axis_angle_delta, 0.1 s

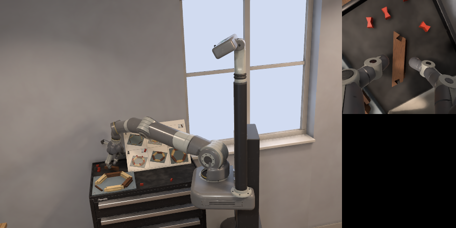R 743 -470 38, 28 -9 -96, -26 -97 2, 36, tips 0 -30 176, 30 124 157, 0 29 178, -30 124 157. Base. Camera 15 1476 1007, 15 -94 -30, -99 -13 -7

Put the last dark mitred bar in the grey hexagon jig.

position: 0.0 0.0 -0.9; rotation: -0.57 -0.81 -0.17 0.1; gripper: 3.6; thumb: 0.0 0.0 0.0; index: 0.0 0.0 0.0; middle: 0.0 0.0 0.0; ring: 0.0 0.0 0.0
